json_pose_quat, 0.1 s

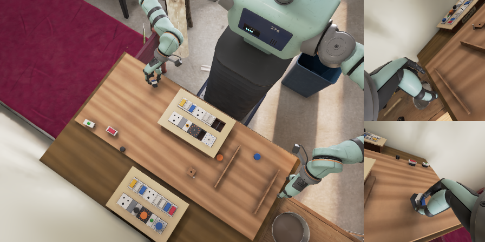R 409 -285 61, 29 23 -93, 79 -61 9, 9, tips 13 23 104, 13 53 105, 6 37 53. L 512 350 170, 0 0 -100, -100 1 0, 36, tips 13 -6 104, 13 -73 105, 5 -37 63. Base. Camera 708 57 1107, -20 -14 -97, -55 83 0
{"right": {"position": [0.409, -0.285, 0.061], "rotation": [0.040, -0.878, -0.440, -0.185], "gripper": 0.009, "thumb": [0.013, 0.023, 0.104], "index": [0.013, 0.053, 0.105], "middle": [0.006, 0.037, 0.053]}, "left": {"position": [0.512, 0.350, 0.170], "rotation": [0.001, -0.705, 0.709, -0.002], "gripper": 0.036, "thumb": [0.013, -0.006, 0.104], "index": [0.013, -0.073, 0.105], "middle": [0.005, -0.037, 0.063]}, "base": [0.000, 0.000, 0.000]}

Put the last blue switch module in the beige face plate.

{"right": {"position": [0.410, -0.285, 0.061], "rotation": [0.001, -0.868, -0.481, -0.125], "gripper": 0.000, "thumb": [0.014, 0.036, 0.101], "index": [0.015, 0.042, 0.102]}, "left": {"middle": [0.005, -0.036, 0.063]}}
